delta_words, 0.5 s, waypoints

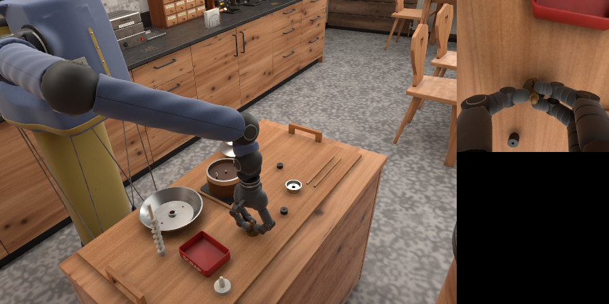R 12 831 806, 1 100 0, -77 1 63, 4, tips 0 -17 158, 15 11 160, -15 9 160. Base. Camera 863, -4 55 83, 100 8 0

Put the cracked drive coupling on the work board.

R down 3 tipaway 0 open 19t500493500i500511500m500513500 B500500500
